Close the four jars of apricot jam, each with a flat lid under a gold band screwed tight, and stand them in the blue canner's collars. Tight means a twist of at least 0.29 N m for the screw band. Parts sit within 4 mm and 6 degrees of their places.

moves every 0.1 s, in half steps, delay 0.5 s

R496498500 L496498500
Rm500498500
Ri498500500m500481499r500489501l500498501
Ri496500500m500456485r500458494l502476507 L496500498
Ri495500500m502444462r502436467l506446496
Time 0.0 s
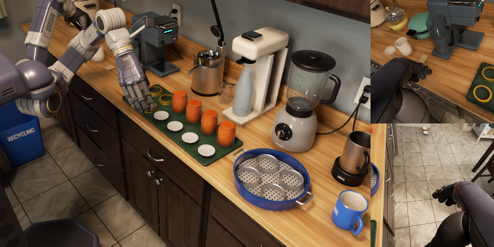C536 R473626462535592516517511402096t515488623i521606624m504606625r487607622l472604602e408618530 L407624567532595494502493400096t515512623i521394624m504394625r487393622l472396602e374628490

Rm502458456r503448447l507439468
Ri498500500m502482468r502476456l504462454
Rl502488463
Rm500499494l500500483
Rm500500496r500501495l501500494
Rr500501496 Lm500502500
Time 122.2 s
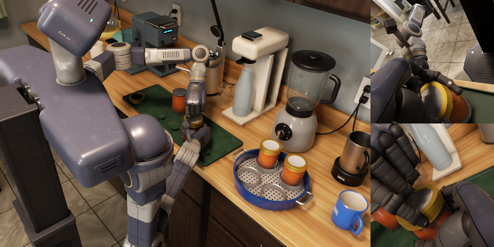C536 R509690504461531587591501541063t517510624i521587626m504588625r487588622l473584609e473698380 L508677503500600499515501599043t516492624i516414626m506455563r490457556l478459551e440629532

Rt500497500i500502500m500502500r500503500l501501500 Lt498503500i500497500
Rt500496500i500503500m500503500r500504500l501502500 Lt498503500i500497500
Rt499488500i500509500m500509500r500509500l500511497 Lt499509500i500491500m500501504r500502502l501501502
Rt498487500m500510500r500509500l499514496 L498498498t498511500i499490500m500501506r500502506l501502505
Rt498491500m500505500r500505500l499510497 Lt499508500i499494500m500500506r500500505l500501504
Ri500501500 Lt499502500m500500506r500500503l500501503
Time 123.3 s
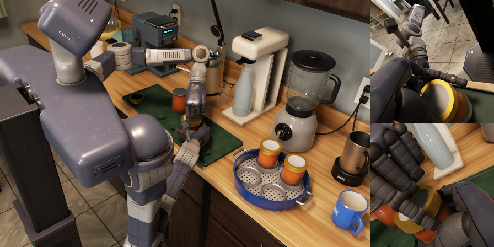C536 R508690504460531586591500542090t516494625i521599626m504599625r487600622l472599605e474698380 L508677503500600499515501599063t515507625i515401626m506456569r490459561l478460555e440629532

L500490498502496500500r500500502
L498476498502484500500l501500501
R498498498 L487468513500472500500r500501501l501500501
L473470533500466500500
R496494498496498496500 L460478548500464500500e428492521
R494490499487496493500 L453490557500462500500e423490519
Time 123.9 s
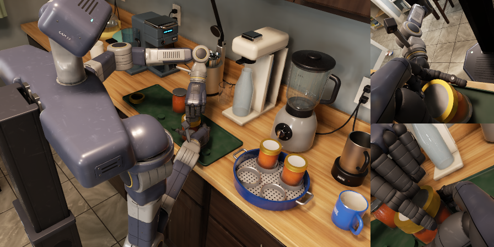C536 R508690504460531586591500542088t516495625i521599626m504599625r487600622l472599605e474698380 L508677503500600499516501599060t515504625i515402626m506457574r490459565l478461558e440628532

R496486498479498490500 L451496559500462500500
R500486496475500488500 L453496555500464500500
R502482496473500489500 L460496546500468500500
R502484498473500487500 L471496533500472500500
R504484498475500488500 L486498517502482500500e474492500
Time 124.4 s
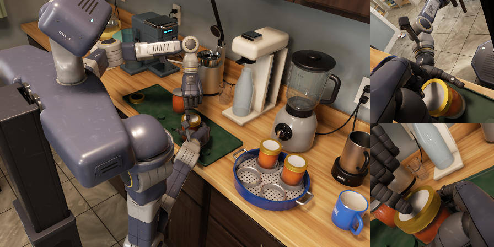C536 R508689504459533585590500543088t516495625i521599626m504599625r487600622l472599605e472698382 L502670511500600500487500599060t515504625i515402626m506457574r490460566l479461560e424626537

R504484496479500490500 L494498505e494492501
R504488496487500493500 L500498498
hold
hold
hold
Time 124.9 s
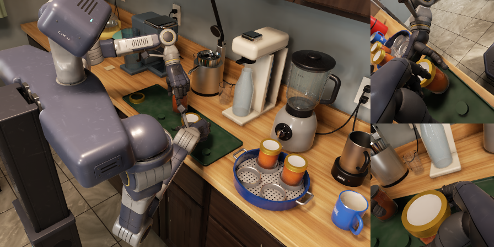C536 R508686504464557574590500544088t516495625i521599626m504599625r487600622l472599605e463695398 L491669524500600500457500590060t515505625i515402626m506457574r490460566l479461560e408626538

L500498496500498500500
R498500496
hold
R500500498
R500500498
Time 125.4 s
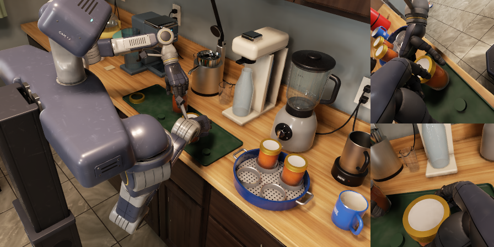C536 R509685503467564569590500543088t516495625i521599626m504599625r487600622l472599605e461693402 L491669525500600501456500590060t515505625i515402626m506457574r490460566l479461560e408626538

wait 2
R500496498t499505500i500495500m500494500r501495500l500495502 L487500513500498500500
Rt499511500i500489500m500488500r501489500l500490504 L473502531500494500500
R500496498t500511500i500489500m500488500r500489500 L457502550500488500500e457498496
Rt500510500i500490500m500489500r500489500l500491502 L444502566500480500500
Rt500498500i500496500m500499500r500496500 L437502574500474500500
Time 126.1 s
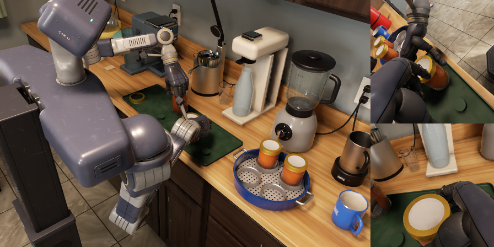C536 R508685503467564569590500543088t516495625i521599626m504599625r487600622l472599605e461694402 L491669525500600500455500589060t515505625i515402626m506457574r490460566l479461560e408626538

Ri500501500m500501500r500495500 L433504579500468500500e445502489
Rt501515500i500494500m500496500 L433504581500464502500e444498485
Rt502531497i499486499m500491499 L431504581502464502500e450500485
Rt503543492i499479498m500487498r500494499 L431504579502464500500e454500484
R500498496t502540492 L433504581500462500500e465498487
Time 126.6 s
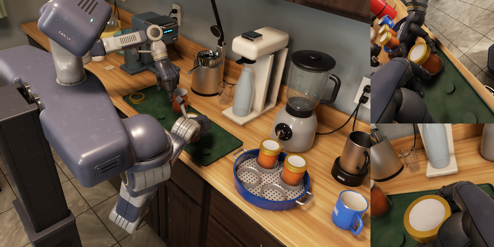C536 R508685503467564569590500543068t515504625i521586626m504588625r488586622l473585610e461693403 L479670540500600500443500582060t515505625i515401626m506457574r490460566l479461560e396628537

R500486496t502540491i499478497m500485498l500498500 L433504581500462500500e473502489
R502470496r501493499 L435512578502464500500e479508490
R505458491502502500500e489486531 L446538563502466502500e483516490
R512456481t502539492 L458566546500466502500e485530489
R532464457500506500500t501536493i500480498m501487498 L478578524500472500500e487540487
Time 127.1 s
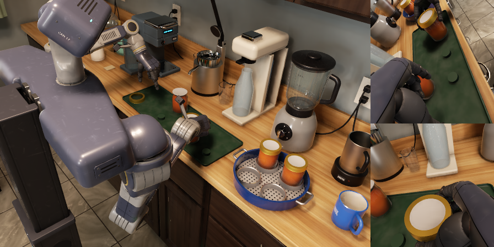C536 R508684503467564569590500544063t516508625i521585626m504588625r487585622l473585609e461694403 L459672564500600500418500557060t515505625i515401626m506457574r490460566l479461560e382627533

R554476435500512500500t501532495i500482498m501488498r501494500 L492578505502478500500e487544485
R567488421500514500500t500529496i500484499m501489499 L501562494502484500500e491534489
R569490417502514500500t501527497i500486499r501495500 L501540494502492500500
R571492417500514500500t500526497m501490499 L500520496502496500500
R569490419500514500500t501528496
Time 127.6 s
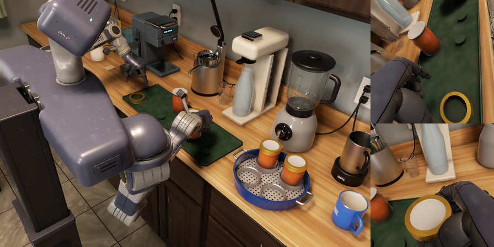C536 R512676499468564570591500541063t515507625i520585625m503587625r487584621l473583609e460691408 L446685580500600499404500528060t515505625i515402626m506457574r490460566l479461560e377634529

R569484419500514500500t502537494i500481498m501487498r501494499 L500498498500500500500
R569482417500514500500t503540492i500480497r501493499e521492530
R569482417500516500500i499479497m501486497e526488540
R569482419500514500500i499480497e536486545 L500498496
R567484421500514500500t503539492e544484544
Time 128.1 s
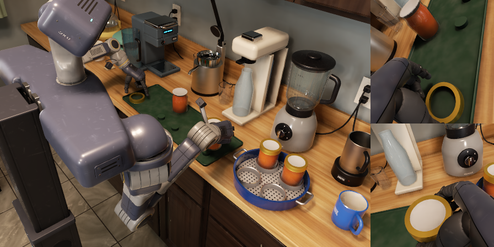C536 R532674478478564574596500528064t514507624i521584626m504587626r487585622l473583609e466693405 L447696580500600500402500519060t515505625i515402626m506457574r490460566l479461560e375639527

R562490428500512500500t503538493i499481498m500487498e544488536
R541508450500508500500e525498508
R521524472500506500500t503535494i500483498m500488498r501494500e498510482
R507532487t503533495i500484498m501489498e483514471
R499528494t503531495e481514472
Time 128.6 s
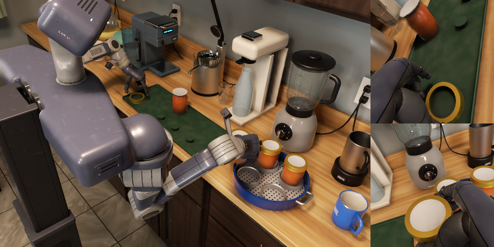C536 R552669456489564576599500515063t514507625i521584625m504587625r487584621l473583609e475690415 L447696580500600500402500520060t515505625i515402626m506457574r490460566l479461560e375639527

R498516498i499485499e488508483
Rt503534494i499484498e498502496
R500498496i499483498
hold
R500496496500500498500t502532495i500484498
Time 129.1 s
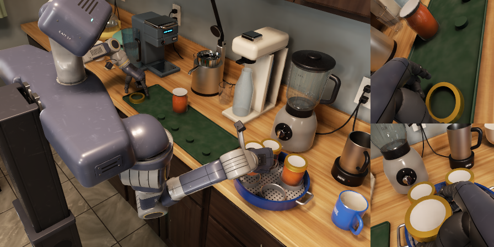C536 R558676449492564576599500510064t514507625i521584625m504587625r487584622l473583609e476692411 L447696580500600500402500520060t515505625i515402626m506457574r490460566l479461560e375639527

Rt502530496i500485499
hold
Rt502529497i499486499m500490499r501495500 L499496494
hold
hold
Rt503536494i500482498m501488498r501494499
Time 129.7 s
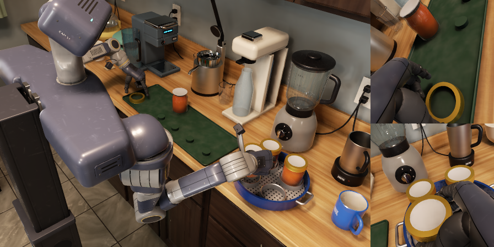C536 R558677450493564576600500510064t515507624i521584625m504587625r487584622l473583609e475693410 L447696580500600500402500520060t515505625i515402626m506457574r490460566l479461560e375639527

Rt503540492i500480498m501487498
R498504496t503541491i500479497m501486497r501493499 L498506498
R496512496 L498518498
R496520496t503540492 L498524498
R498522496t503539493i499480498 L498522498
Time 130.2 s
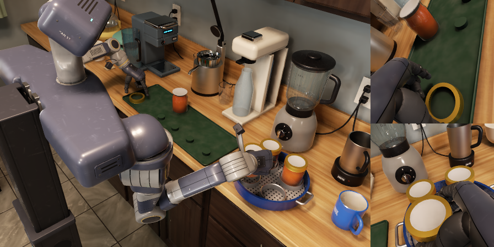C536 R558676450493564576600500510064t515507625i521584625m503587625r487584622l473583609e475693410 L447696579500600500402500520060t515505625i515402626m506457574r490460566l479461560e375639527

R498522496t502535494i499482498m500488498r500494500 L500514498
R500520496t502533494i499484498m500489498
R500516496t502531495i499485498
R500512496t502529496i500485499r501495500e495502490 L498498496
R500508496i500486499m501490498
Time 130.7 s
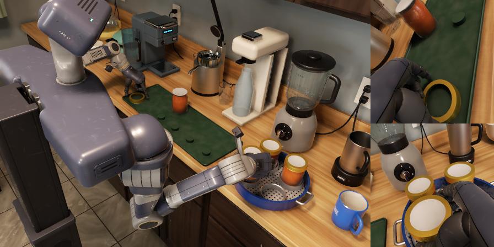C536 R558681450493564576600500510063t515507625i521584625m504587625r487584622l473583609e473695404 L446700580500600500402500520060t515505625i515402626m506457574r490460566l479461560e376642527

Rt502528496
hold
hold
R498498496t502529496
R498500496t501523498i499489499m500492499r501496500 Lt500497500i500503500
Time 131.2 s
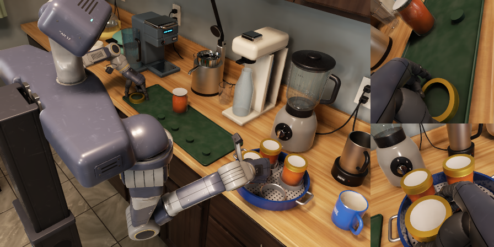C536 R558685450493564576599499510064t515507625i521584625m503587625r487584622l473583609e471696398 L446701579500600500402500520060t515505625i515402626m506457574r490460566l479461560e376642527

Rt500508500i500496500m500497500r500499500 Lt500489500i500511500
Rt500499500i500501500m500501500r500501500l500501500 Lt500489500
Rt500498500i500502500m500502500r500502500l500503500 Lt500494500i500506500
Rt500497500i500503500m500503500r500504500l500504500 Lt500497500i500503500m500500499
Rt500496500i500504500m500504500r500505500l501502500 Lt501490500i501510500m500500497r500500497l500500497
Rt500489500i500512500m500511500r500512500l500512497 Lt501483500i501518500
Ri500513500m500510500r500512500l500513496 Lt501483500i501517500m500500497r500500497
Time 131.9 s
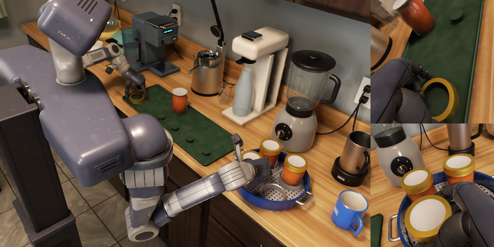C536 R558685450493564576600499510065t515506624i521585625m504587625r487585622l473583609e471696397 L446701579500600500402500520050t515498625i515409626m506457574r490460566l479461560e376642527

Ri500509500l499511496 Lt500480499i501519499m500500497r500500497l501499498
Rl499505498 Lm500500497r500500497l501499498
R500498496 Li501519499m500500497l501499498
R499488490500498502500 Lt501480499m500500497r500500497l500500498
R500474484 L500496498
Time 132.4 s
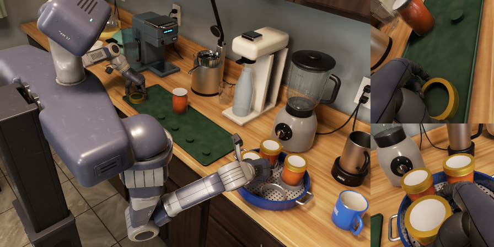C536 R558685450493564576600500510088t514494625i521597626m504598625r487597622l473595607e471696398 L446701579500600500402500520046t515495625i515412626m506457571r490460563l479461557e376642527

R504454478500496500500 L500486498m500500497r500499497l500500498
R503440472500492500500 L500474498
R502440476500492500500 L500458496500496500500e490476501
R495446488500492500500 L502442496500490500500m500499498r499499499l500499499e484468498
R482460518502492502500 L500426496500480500500e477462494
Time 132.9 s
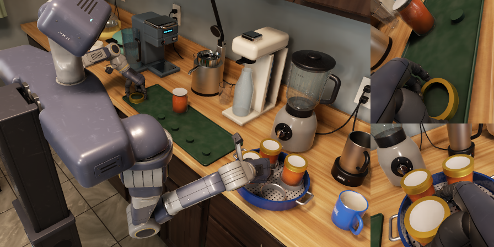C536 R558683448491564576599501511093t514493624i521600626m504600625r487600622l472600605e473695402 L446701579500600500402500520045t515495625i515412626m506456567r490460559l479460554e376642527

R466474547506492501500 L498414496500470500500e471456491
R455488573508494501500 L500408496500466500500m500499499r500499499l500499499e473450490
R450498587510494501500 L505410491500466498500e477448490
R450506591510494501500 L523428470500466498500
R450512591510496503500 L543454446500466500500
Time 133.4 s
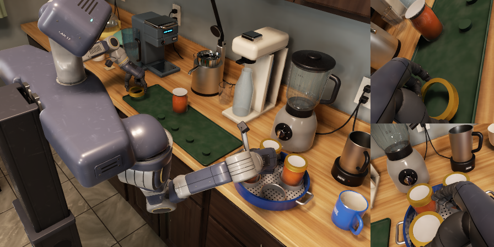C536 R557668446486564576598501518093t514493624i521600626m504600625r487601622l472600605e484689417 L447688580500600500401500511046t515495625i515412626m506456563r490459557l478459552e372635526

R452514591510498503500e451504470 L554476433500466500500e487454489
R452516591510498501500e458500478 L556492430500466500500e495450494
R450518591510496501500 L548498437500466500500e504450498
R450520591508496503500 L539500448500466498500e514446501
R450520591510496503500 L530498461500470498500e516452502
